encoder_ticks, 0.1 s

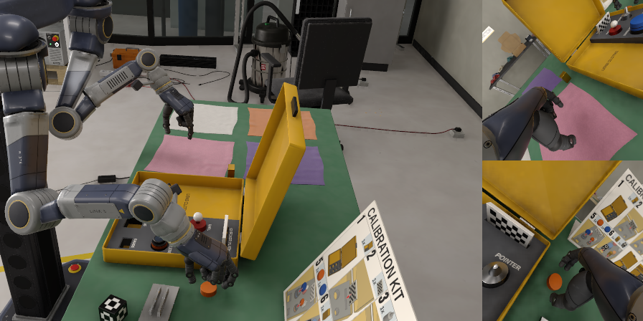R joints 61 32 -45 84 33 -70 -17, 529 -387 36, 0 0 -100, 100 5 0, 55, tips 15 12 125, 24 82 125, 6 82 125, -9 41 66, -21 39 60. L joints 84 -34 -68 136 -5 -93 -47, 348 159 102, 1 0 -100, -95 30 -1, 41, tips 15 -8 125, 15 -85 126, 6 -44 75, -10 -40 66, -22 -39 59. Torso joints 584. Base. Camera 630 -1131 771, -5 86 -50, 99 9 6
2746,2410,1533,3003,2428,1247,1853,55,15,12,125,24,82,125,6,82,125,-9,41,66,-21,39,60,3002,1659,1279,3596,1986,995,1509,41,15,-8,125,15,-85,126,6,-44,75,-10,-40,66,-22,-39,59,584,0,0,2048

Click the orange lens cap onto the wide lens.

2746,2400,1532,2989,2424,1266,1841,50,15,16,125,24,80,125,6,80,125,-10,41,66,-21,40,60,3002,1659,1279,3596,1986,995,1509,41,15,-8,125,15,-85,126,6,-44,75,-10,-40,66,-21,-39,59,584,0,0,2048
